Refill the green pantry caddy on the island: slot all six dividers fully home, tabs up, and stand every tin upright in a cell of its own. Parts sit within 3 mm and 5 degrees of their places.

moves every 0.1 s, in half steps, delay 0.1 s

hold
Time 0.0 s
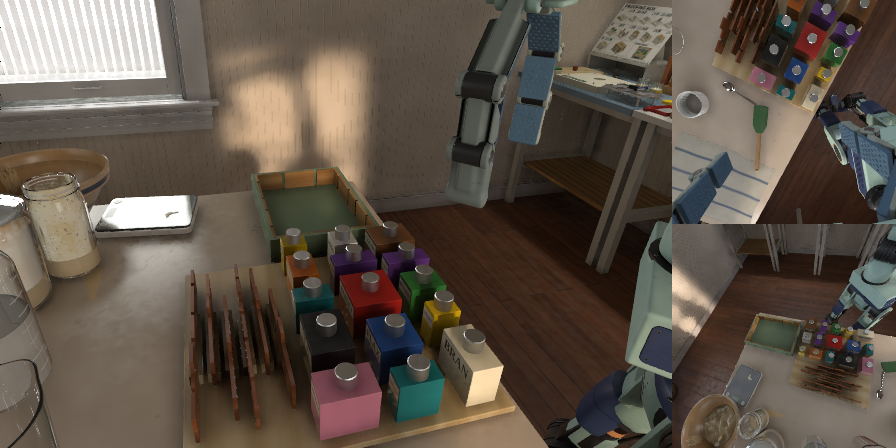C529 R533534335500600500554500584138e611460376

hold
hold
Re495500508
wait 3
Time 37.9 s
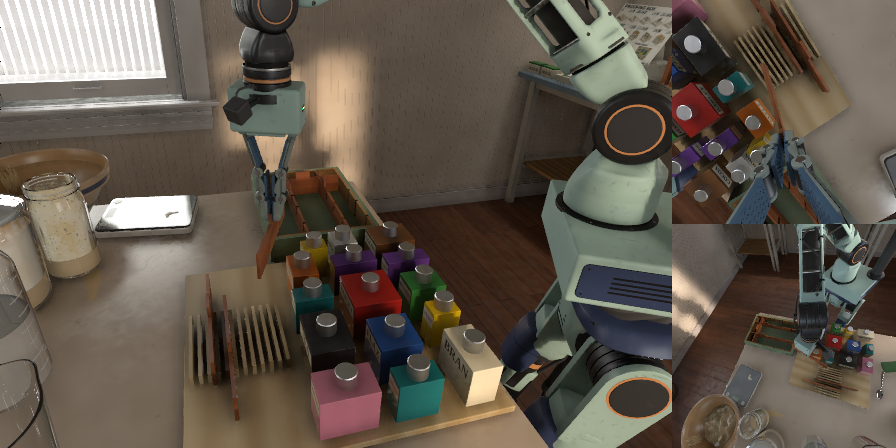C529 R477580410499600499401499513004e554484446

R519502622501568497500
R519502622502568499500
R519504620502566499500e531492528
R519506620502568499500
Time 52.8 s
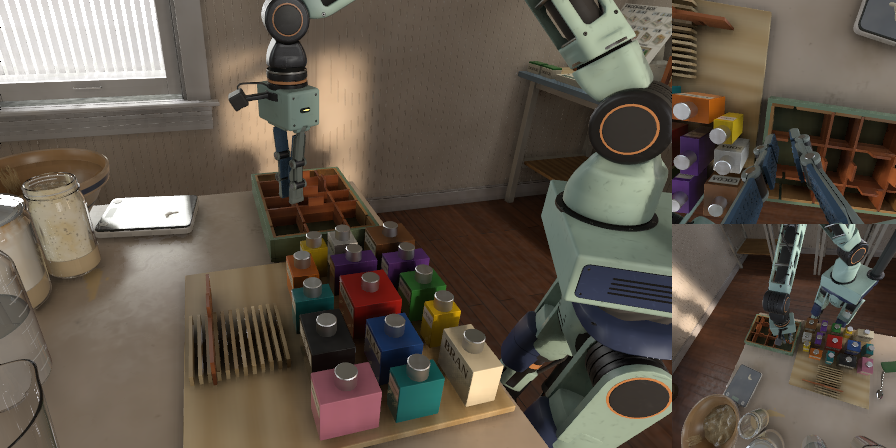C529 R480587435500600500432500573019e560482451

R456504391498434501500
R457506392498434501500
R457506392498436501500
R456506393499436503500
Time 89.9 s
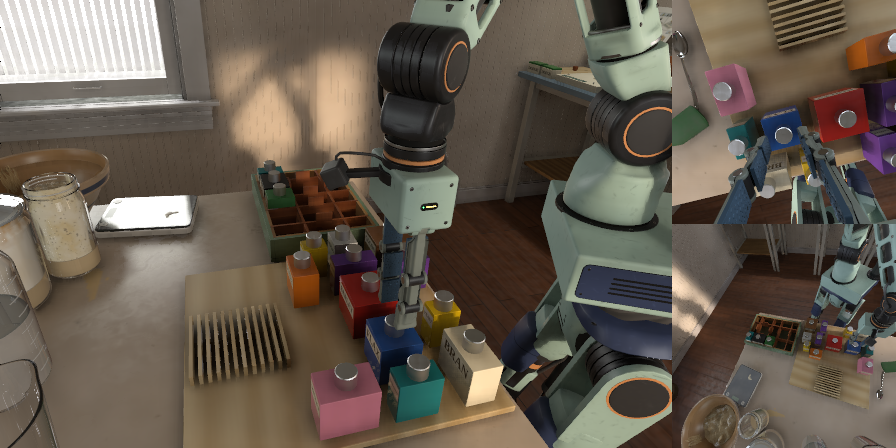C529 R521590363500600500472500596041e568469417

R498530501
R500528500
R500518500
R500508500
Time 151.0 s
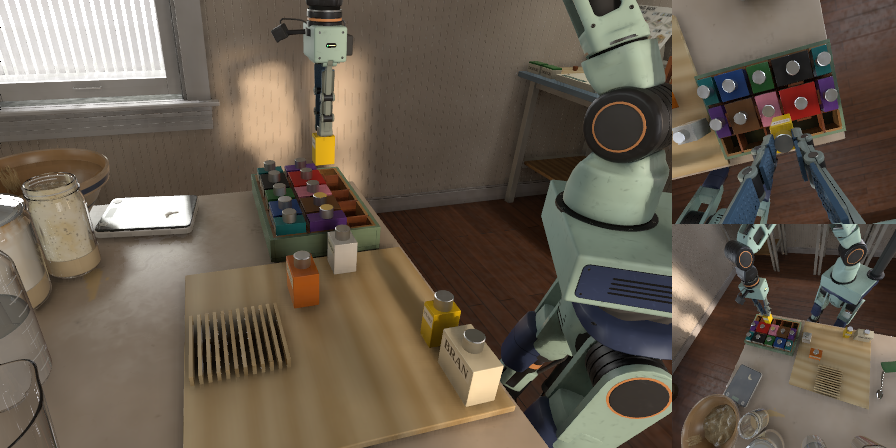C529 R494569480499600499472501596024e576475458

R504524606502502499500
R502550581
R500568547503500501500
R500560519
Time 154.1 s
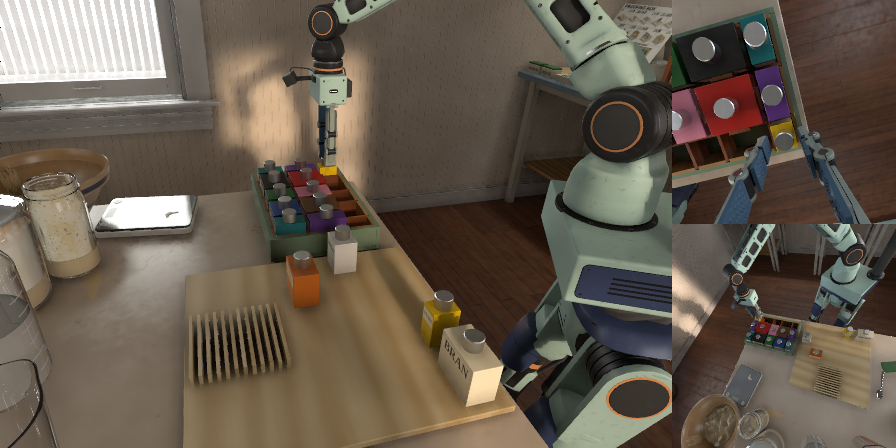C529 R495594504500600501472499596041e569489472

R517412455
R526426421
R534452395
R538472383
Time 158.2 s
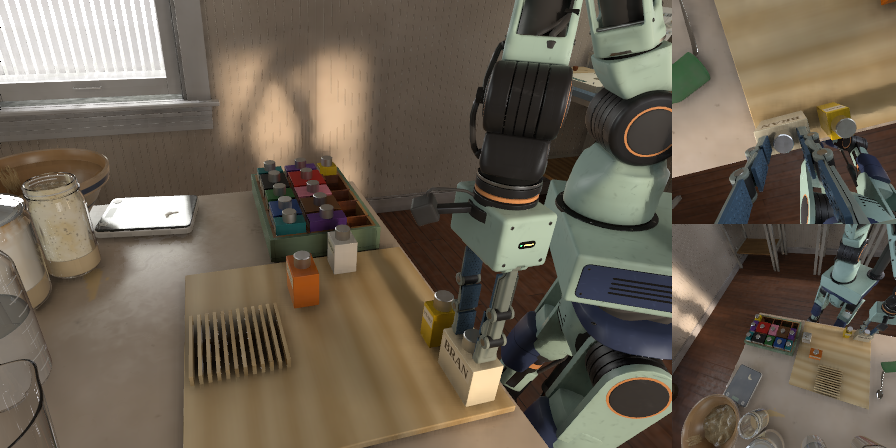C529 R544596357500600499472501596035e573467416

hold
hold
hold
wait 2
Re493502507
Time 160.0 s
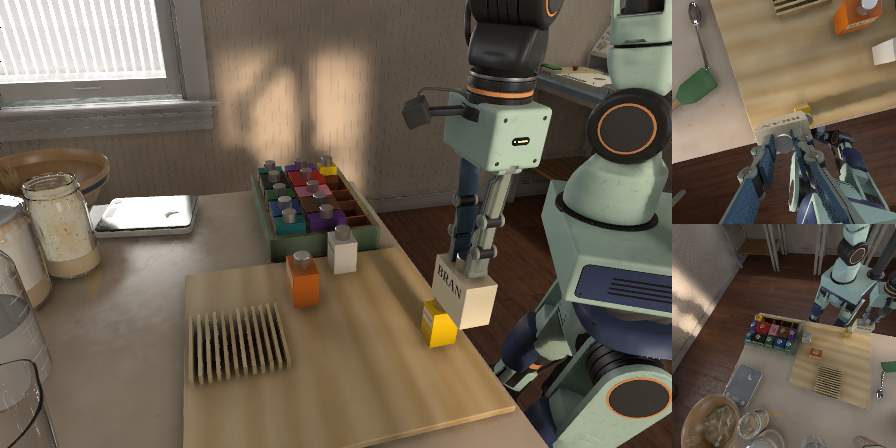C529 R540573368500600499472501596025e594460424

R472494585e502504557
R467494600e500510568
R465498611
R462500615
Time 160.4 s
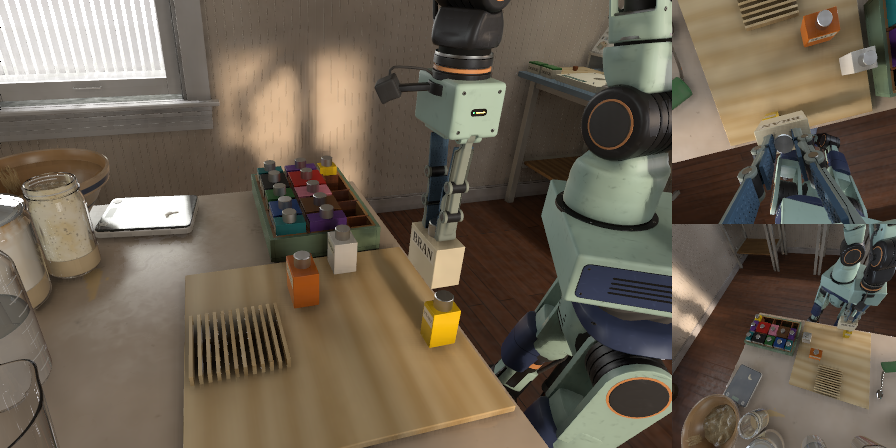C529 R534572386500600499472501596025e596461435

R462500615
R461500613
R461502613
R461502613
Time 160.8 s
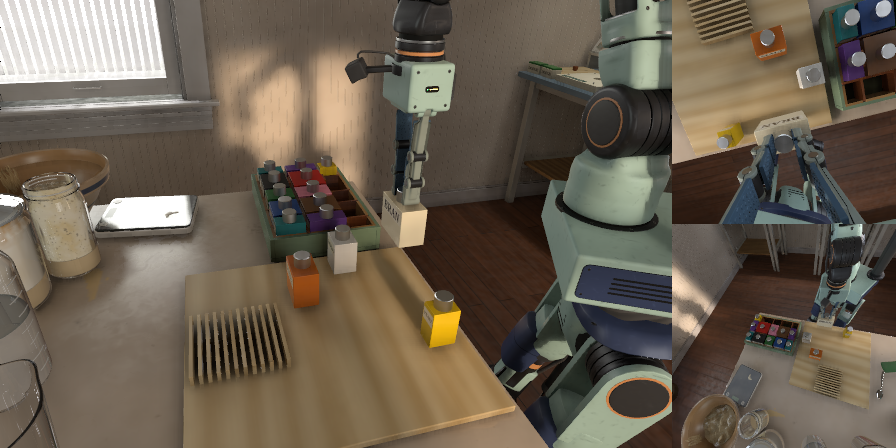C529 R526572411500600498472502596025e597465449

R461502616
R461502613
R461502613e491528550
R461504613e486532551
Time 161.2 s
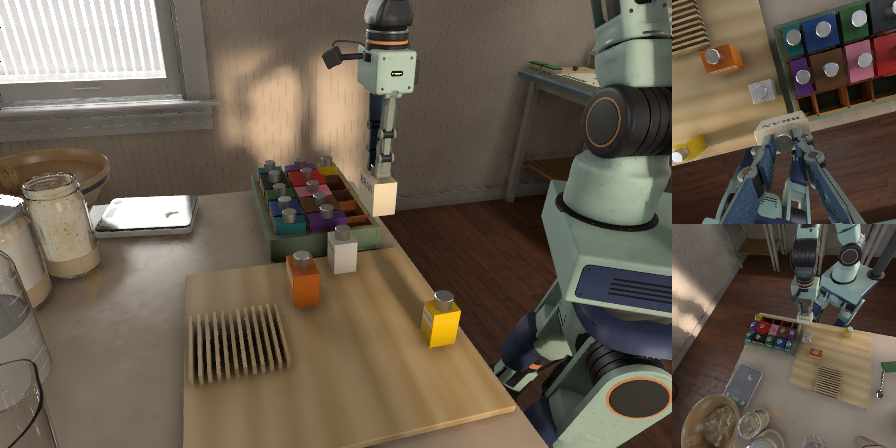C529 R518572436500600498472502596025e596470460

R461504616e484532547
R460504614e482534546
R460506611e481538545
R461510613e477542542
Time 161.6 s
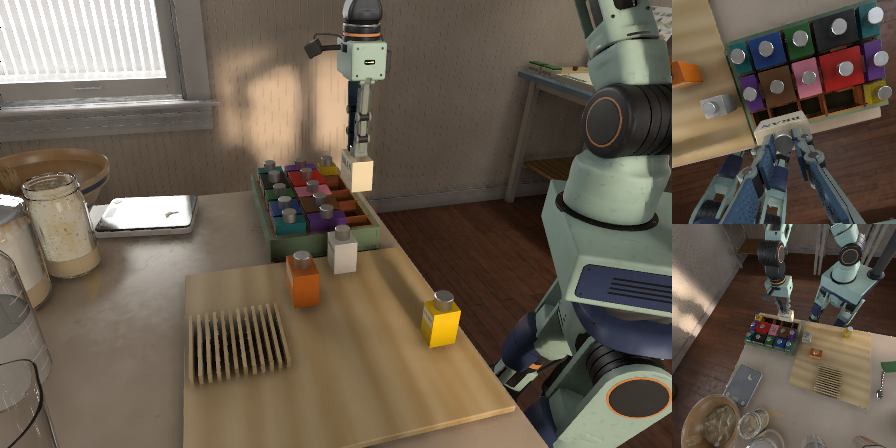C529 R509573461500600498472502596025e593478472

R462512610e475542539
R464516602e473542536
R472522576e476536526
R485528540e486524516
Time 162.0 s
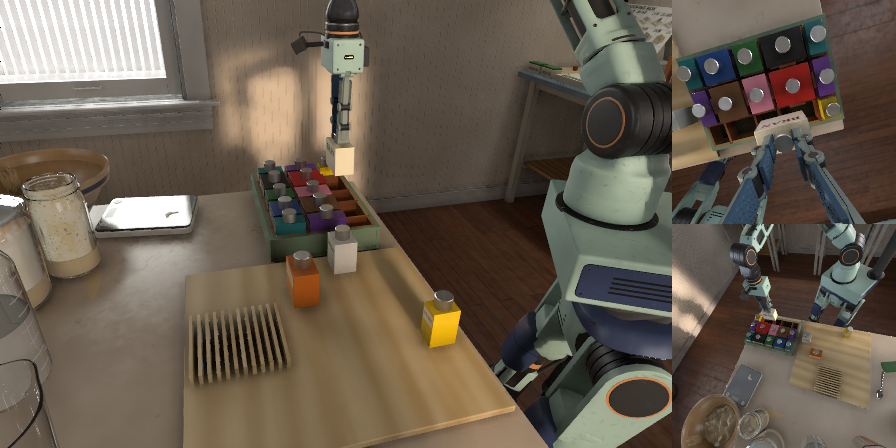C529 R501575485500600498473502596025e587487481

R493524511e494510506
Re498502501
hold
hold
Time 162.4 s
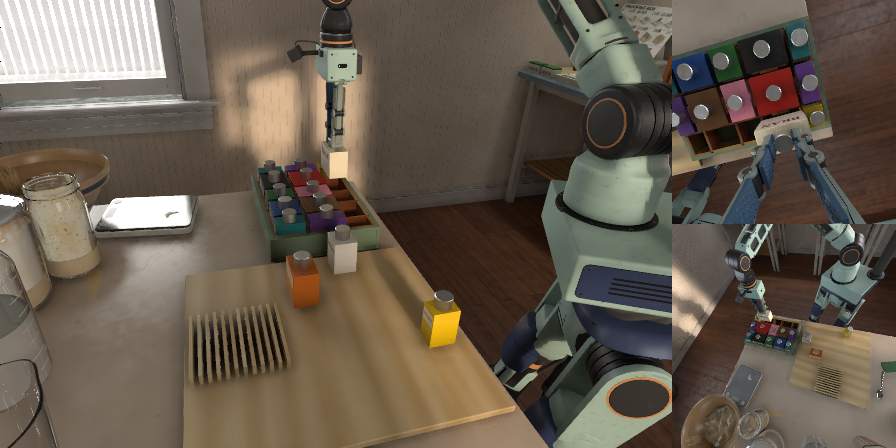C529 R499580490500600499473501596025e585491483

hold
R499500498
hold
R501500497
R501500497
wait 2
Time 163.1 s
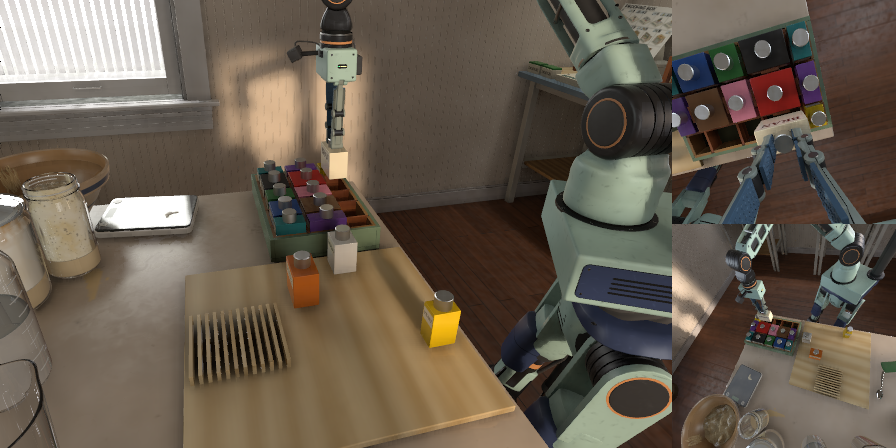C529 R499580490500600499473501596025e585491483

R500506500503500501500
R501516502
R501524502
R501532502
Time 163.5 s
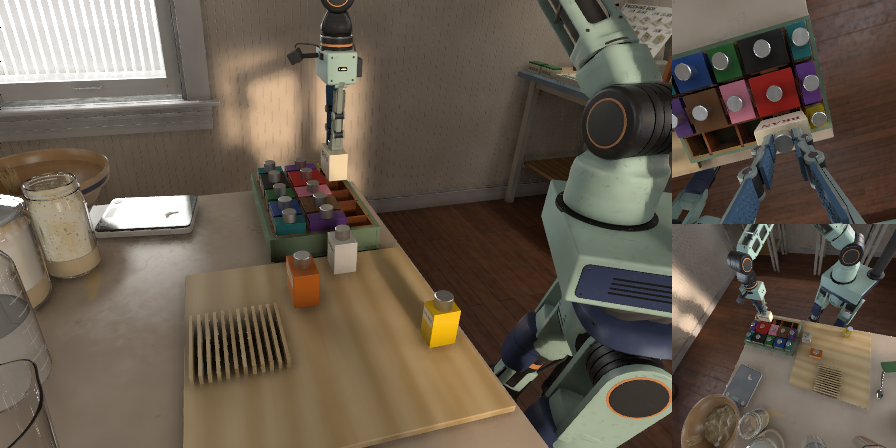C529 R499582489499600501473499596025e585491483

R500538500
R499540498
R499542498
R500540500e494518513
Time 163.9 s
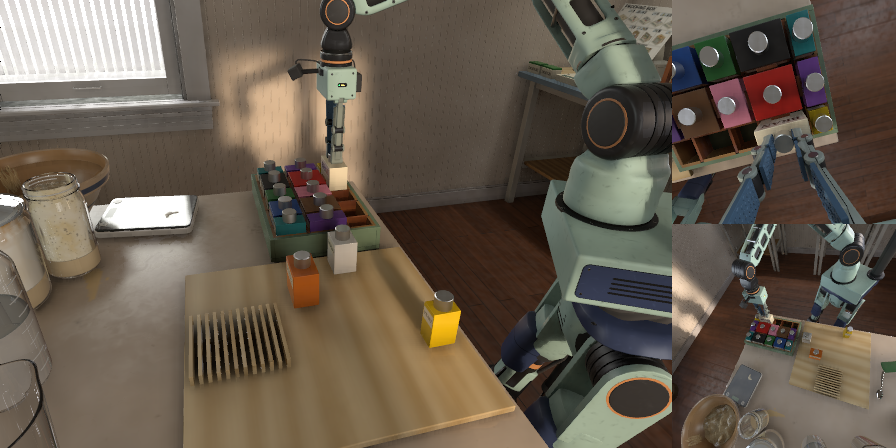C529 R499590490500600500473499596025e583493485

R500530500e497516511
R503516501
R502506499
R500502500
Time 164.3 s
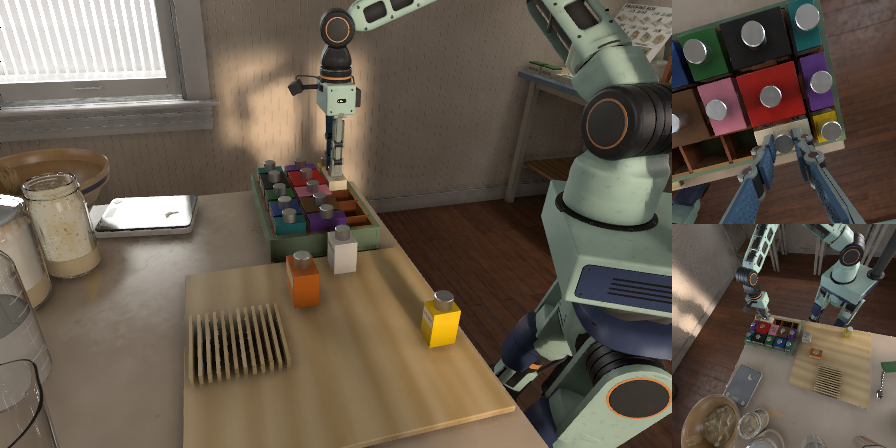C529 R499597490499600500473499596025e582496487

hold
hold
R500500500500500500516
hold
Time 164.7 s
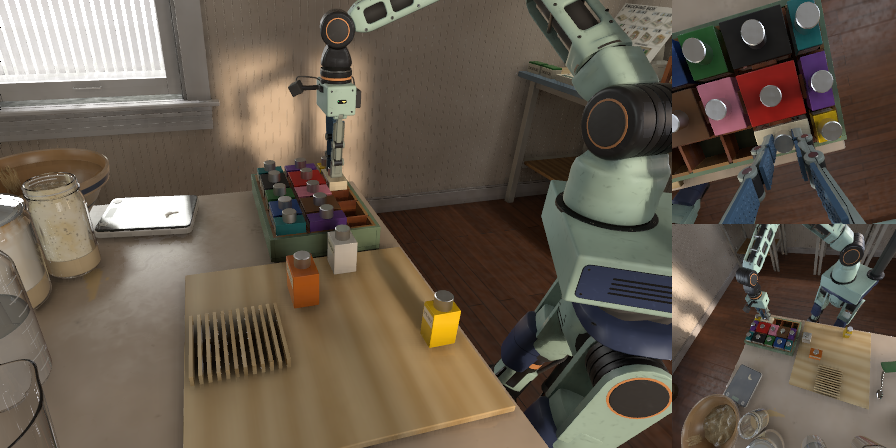C529 R500597490500600500473500596025e582497487

hold
hold
hold
hold
hold
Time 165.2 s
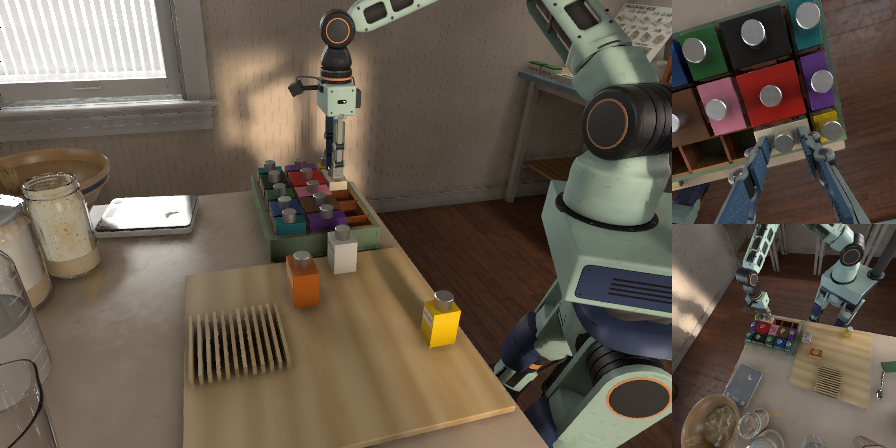C529 R500597490500600500473500596041e582496487

hold
R501500502
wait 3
R500478500
R500452496
R501426478
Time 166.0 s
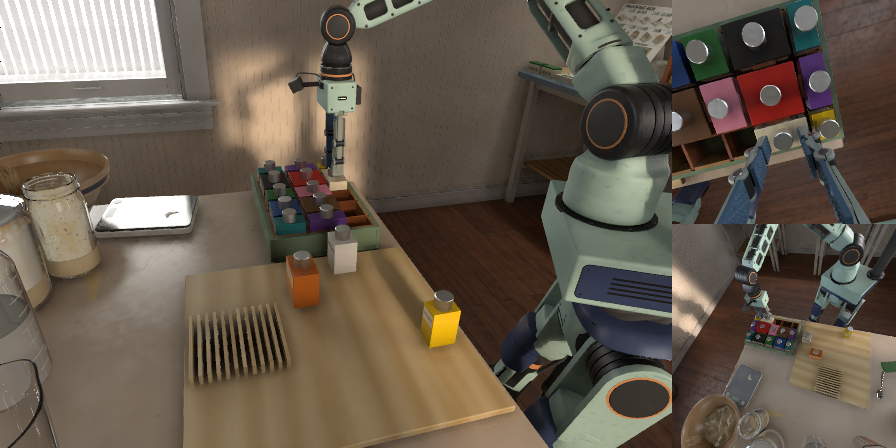C529 R500593490499600500473500596041e583496486

R502414454e516456469
R505438420e510458466
R509476392e499464463
R506498376e490468461
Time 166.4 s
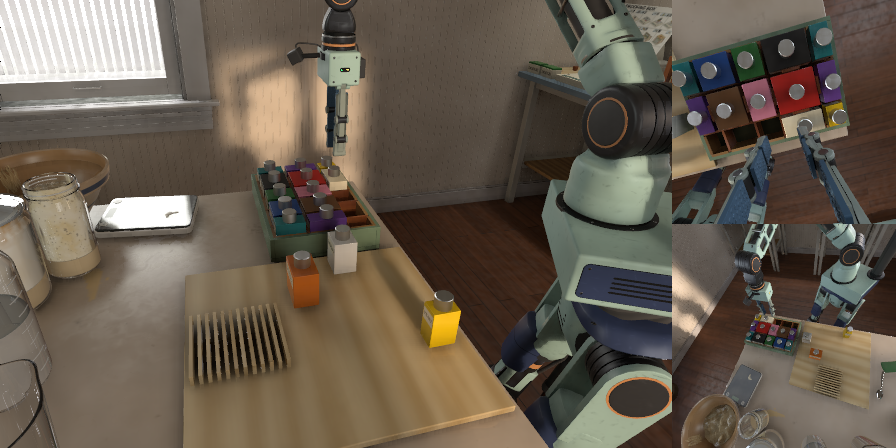C529 R500579477499600501473499596041e586487480

R507500374e486472462
R508500375e483476461
R507500378e480480460
R507504378e476484461
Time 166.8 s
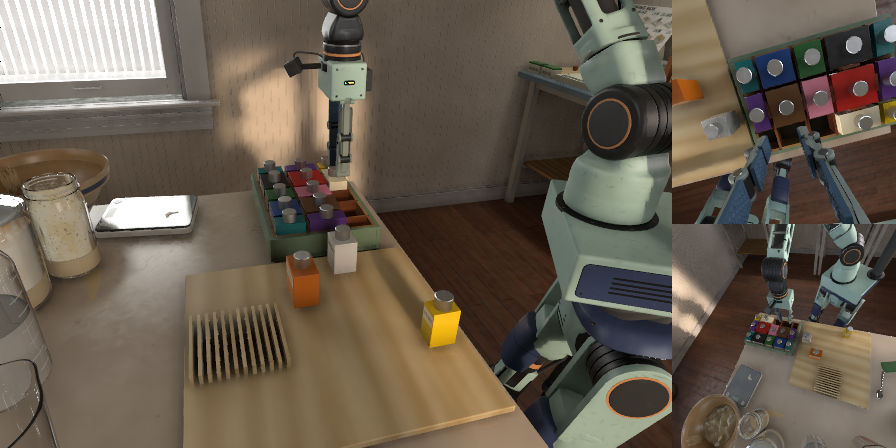C529 R502579450499600501473499596041e583480471

R507510381e470488462
R506526395497500499500
R504542415
R504544449
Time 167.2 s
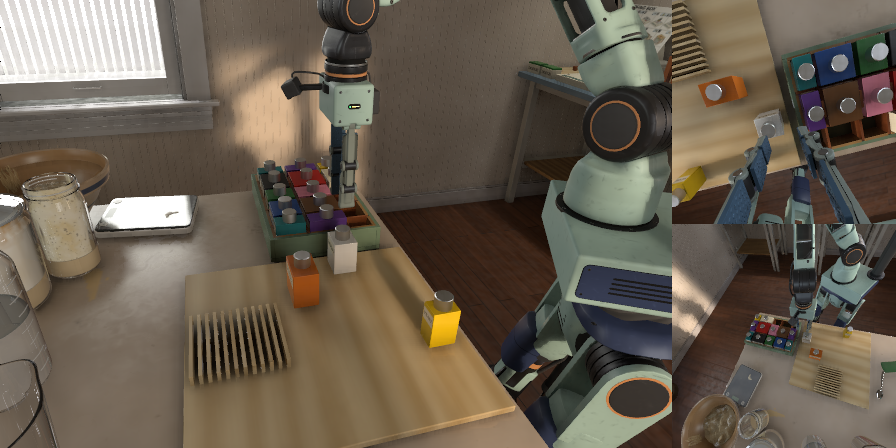C529 R504583425500600501473499596041e576477462

R500534481
R502520499
hold
R500500500
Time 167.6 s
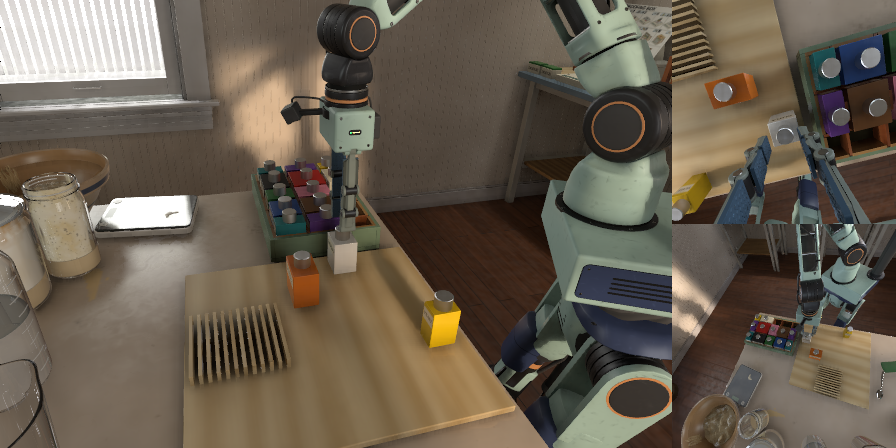C529 R504590421500600500473500596041e571479460

hold
R498502501
R498510501
R499520503498498501500
R501526502
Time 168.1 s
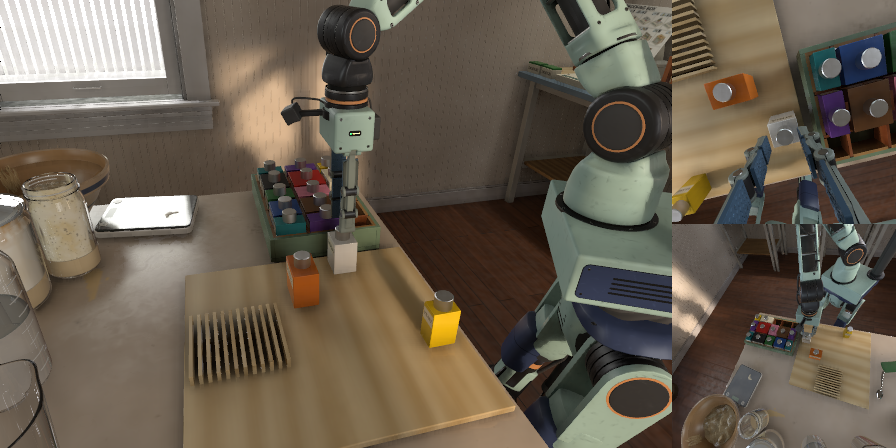C529 R504591421500600500473500596041e571480461

R501526502500500500500
R499518498e488510507
R500510500
hold
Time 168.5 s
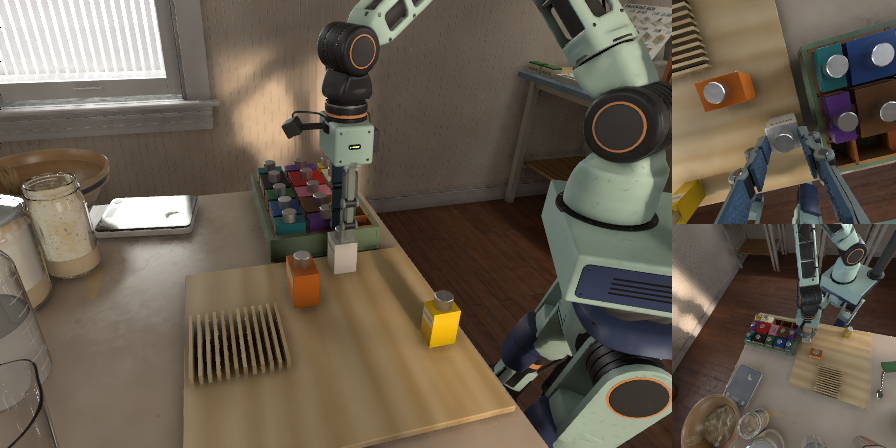C529 R504596421500600499472500596041e568482462

hold
R500500500500500500460
hold
hold
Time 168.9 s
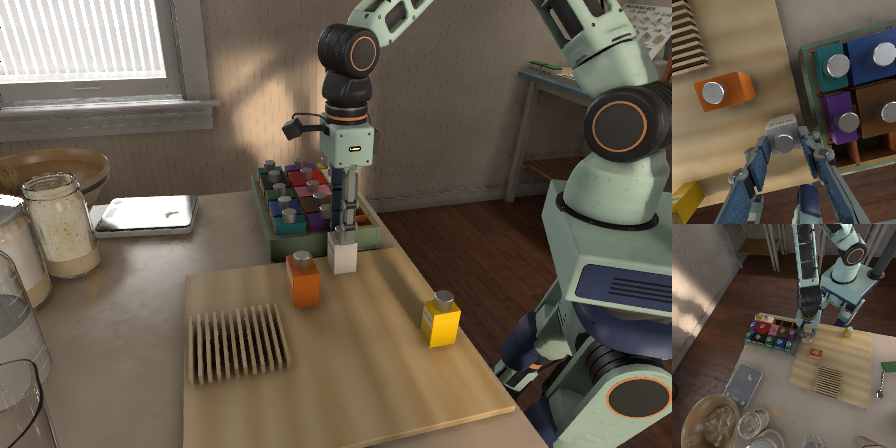C529 R504596421500600499472500596041e568482462

hold
hold
hold
hold
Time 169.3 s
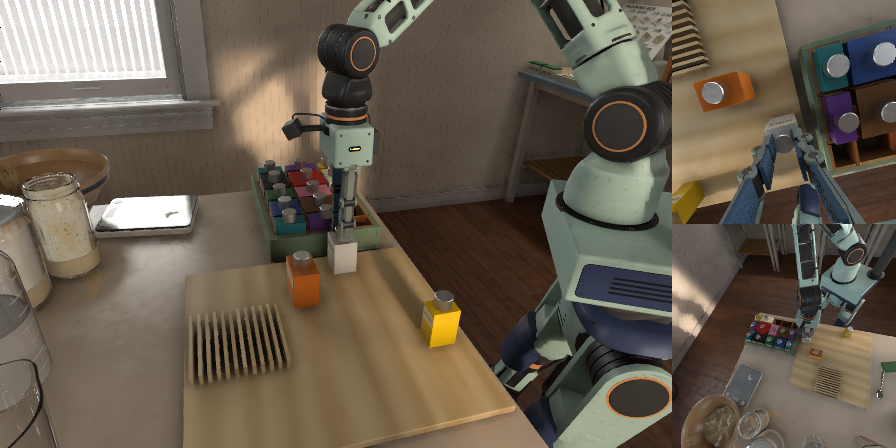C529 R504596421500600499472500596025e568482462

hold
R500480500
R500456500
R500426507
R500406519e547474497
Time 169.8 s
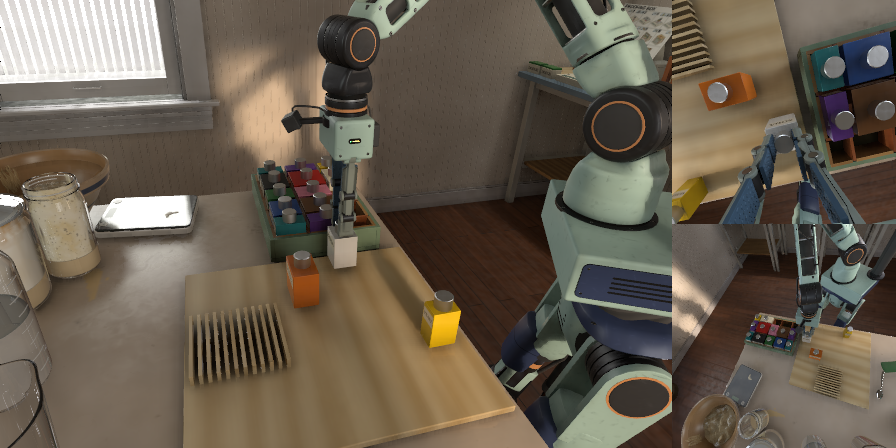C529 R504592421499600499472500596025e571480462

R500410549e552480508
R500432580e549490519
R500456599e540500527
R500472610e535508530
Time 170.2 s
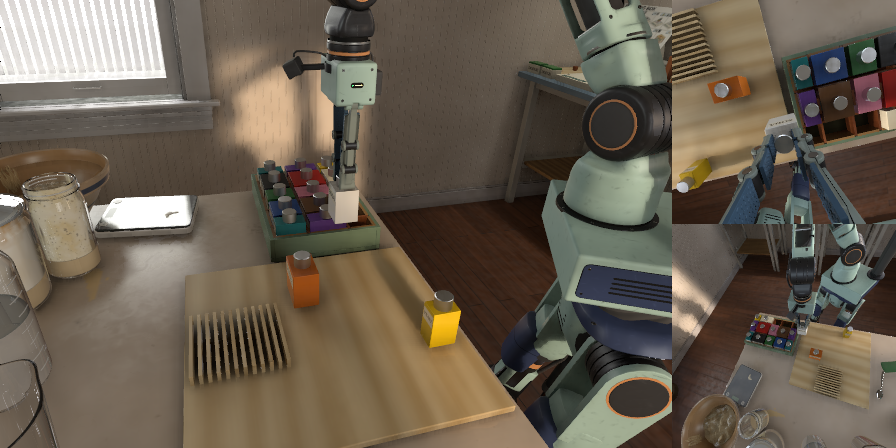C529 R504574431499600499472500596025e582475463

R499484613e528512534
R500494615e522516536
R501508612e515522536
R500522603503500501500e509526537
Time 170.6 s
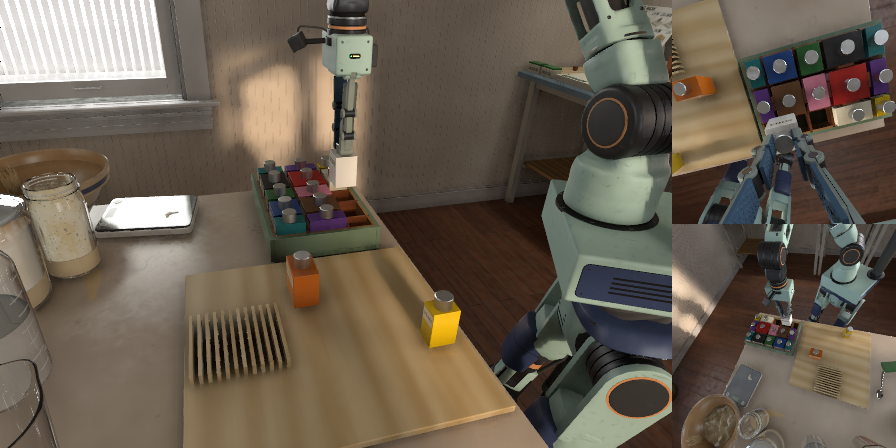C529 R504569455500600499472501596025e588478470

R500546577e499528533
R500566547e492528529
R500560519
R500540504
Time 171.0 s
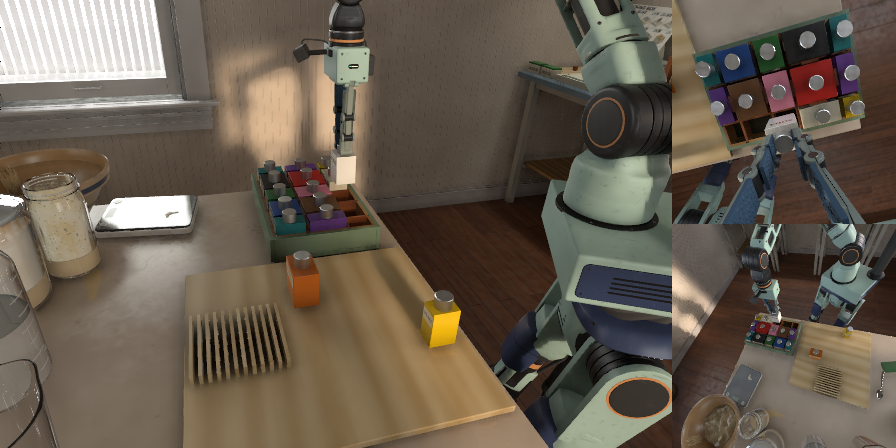C529 R504579473500600499472501596025e588484478

R502518499
hold
hold
R500506500500502500500
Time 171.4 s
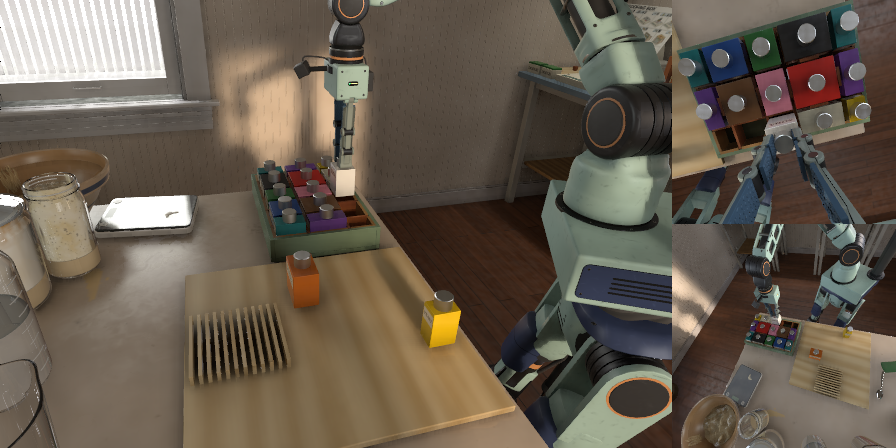C529 R504584473499600500472500596025e587486479

R500516500
R499528498
R499534498
R500540500
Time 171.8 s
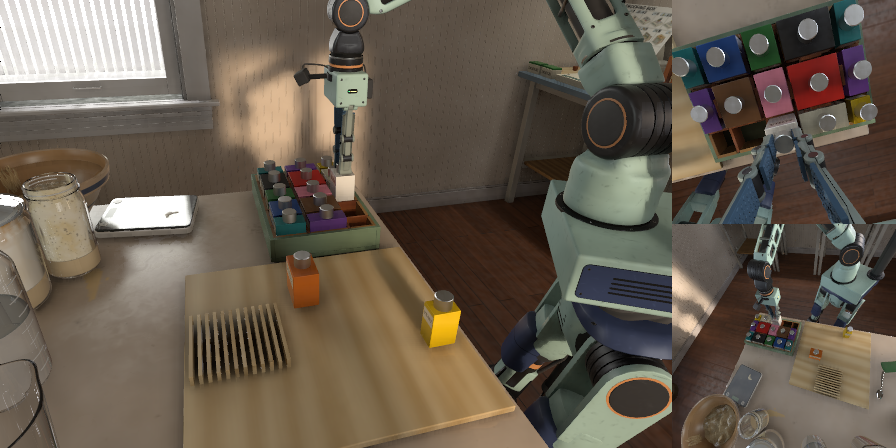C529 R504589473499600500473500596025e586487480

R500542500
R500532500e491516512
R500518500
R500506500
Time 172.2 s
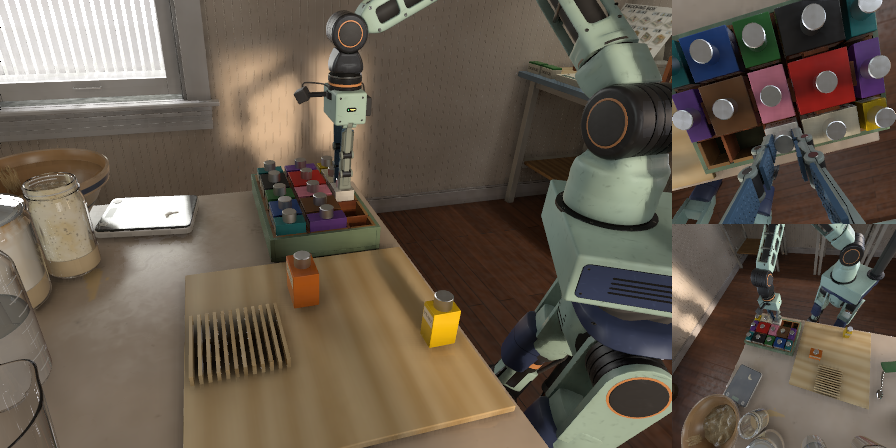C529 R504596473500600500473500596025e584490482

R500502500
hold
hold
R500502500500500500516
hold
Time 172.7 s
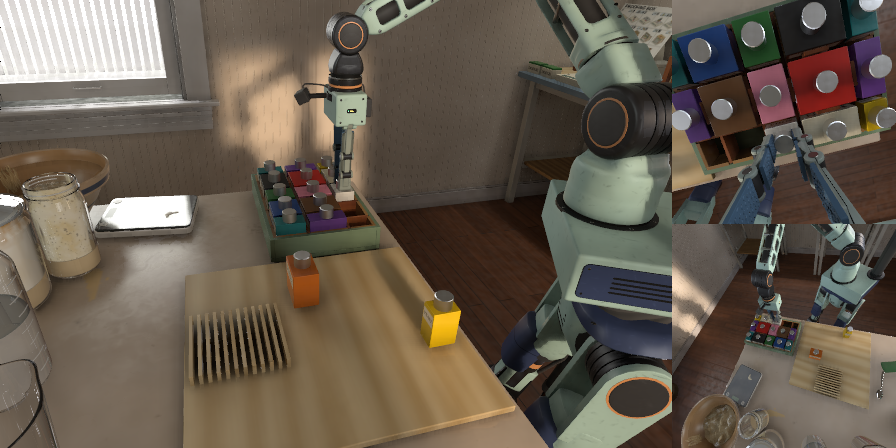C529 R504597473499600500473500596025e584490482

hold
hold
hold
hold
R500480500
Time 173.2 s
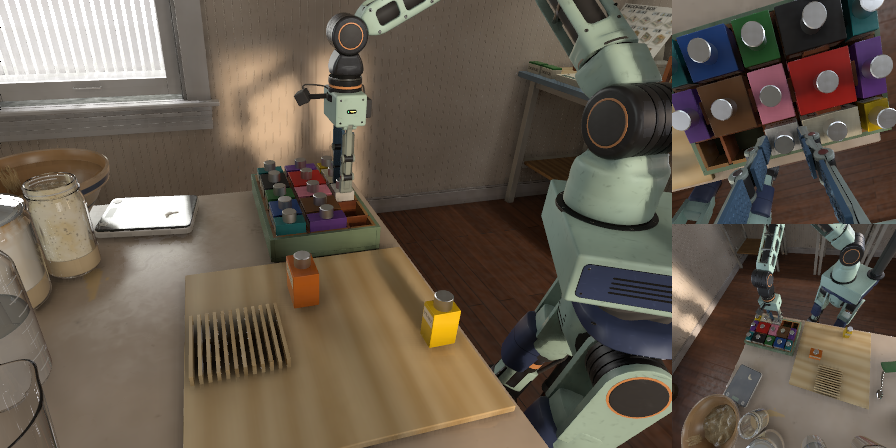C529 R504597473499600500473500596041e584491482

R499458498
R497436488
R494428471
R486452436e490480473
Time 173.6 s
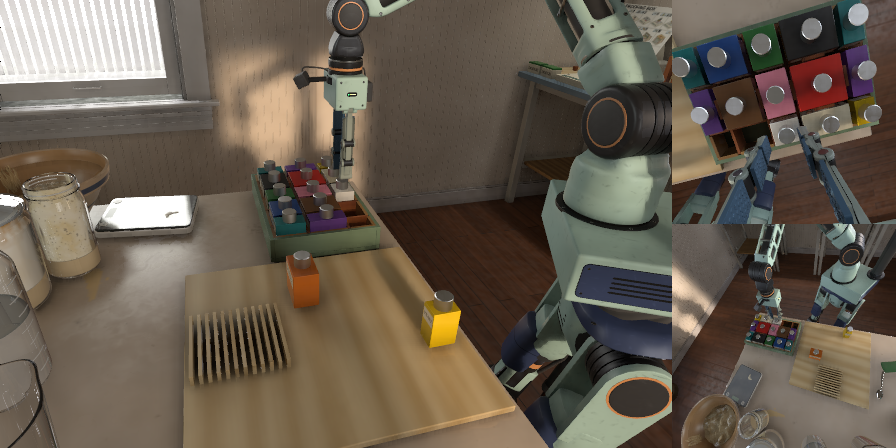C529 R503587471499600500473500596041e586487480

R480484407e470490474
R476502393e457492468
R475502391e453494465
R476502388e450496465
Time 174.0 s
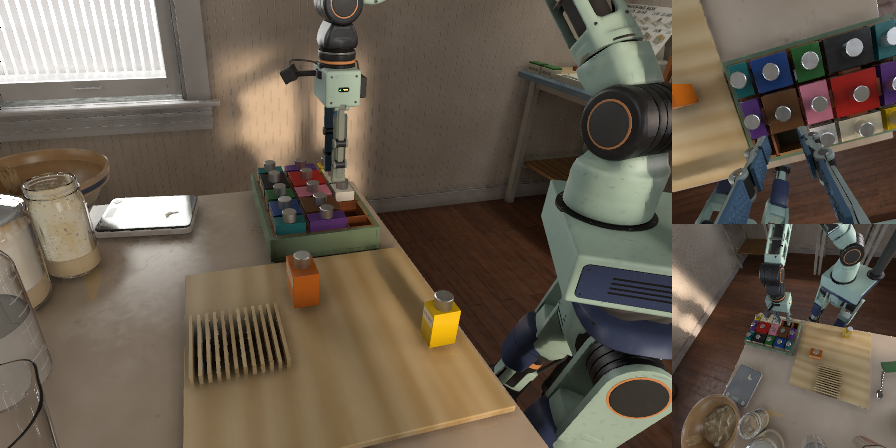C529 R499583451500600500473499596041e581483473

R475502391e450500465
R476504393e449504463
R476504393e447506460
R478506391e446508458
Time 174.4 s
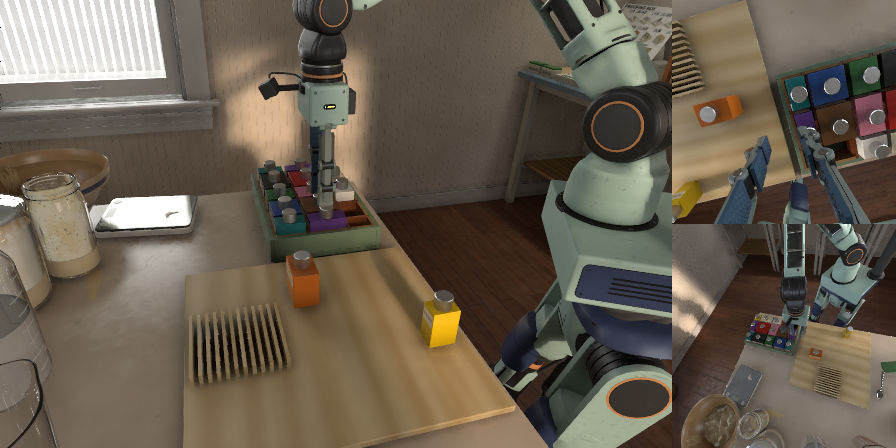C529 R494583427500600501473499596041e570483465

R476508393
R477512401
R483516414
R490522445
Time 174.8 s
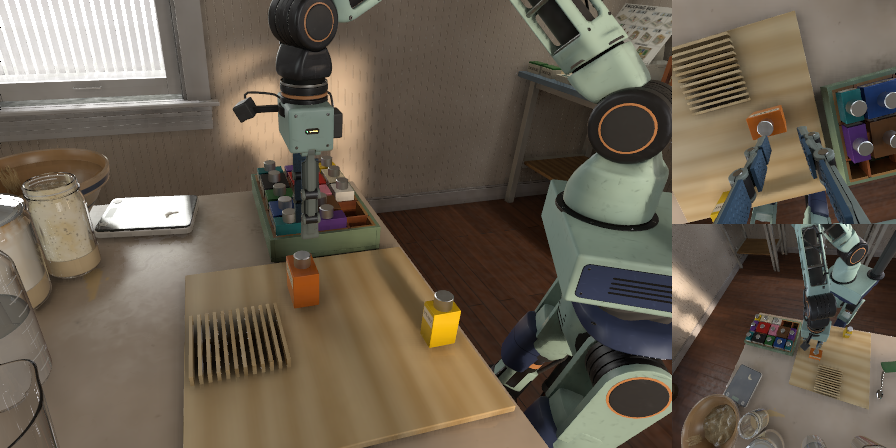C529 R489586405500600500473500596041e557485454

R494522475
R499514494
R500504500
hold
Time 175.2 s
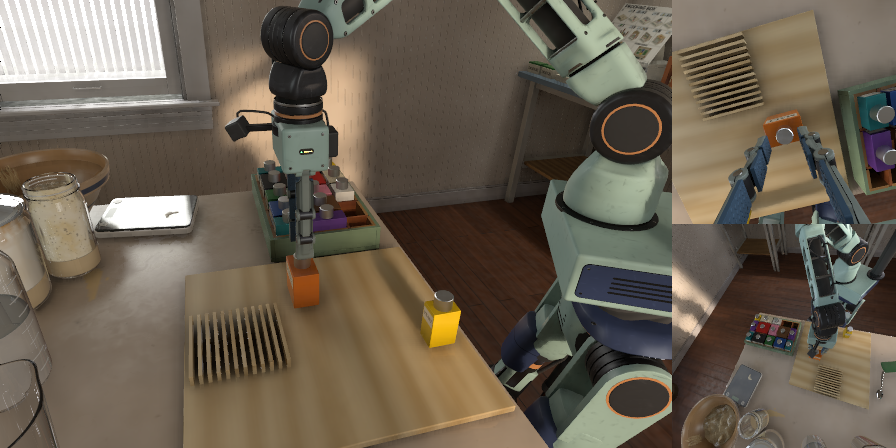C529 R488589399500600500473500596041e552487450

hold
hold
R501512502e495510508
R501526502
R499532503
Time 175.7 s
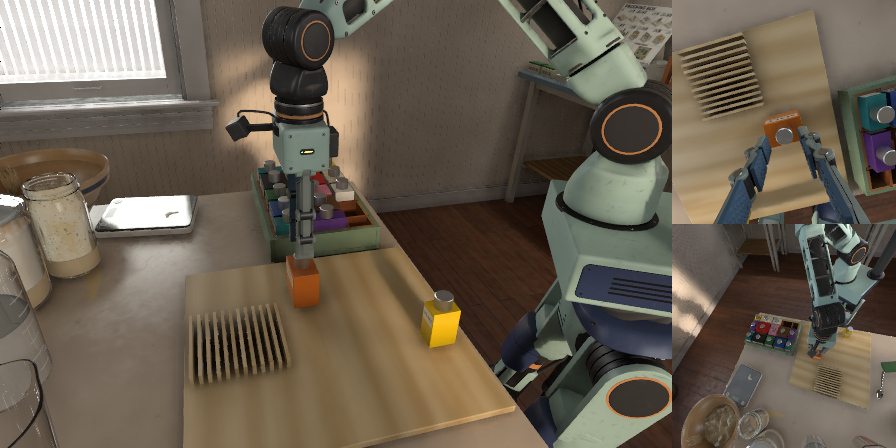C529 R488590400499600500473500596041e552488451

R500528500
R502518499
R500508500
hold
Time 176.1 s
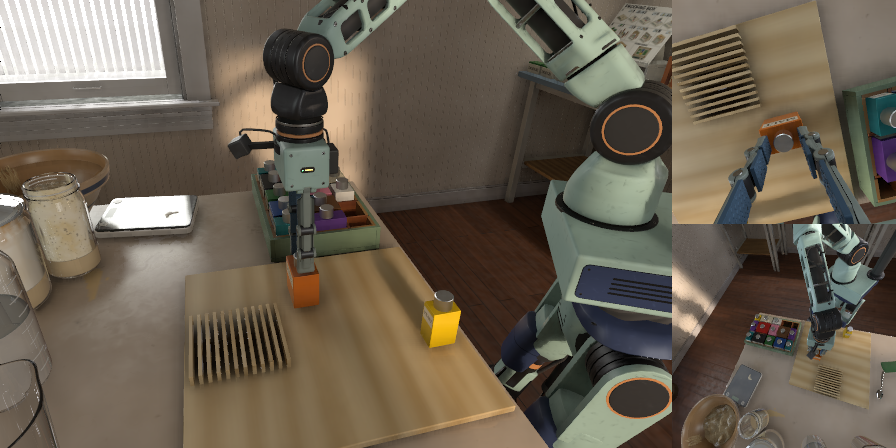C529 R488596400500600500473500596041e550490451

hold
R500500500500498500460
hold
hold
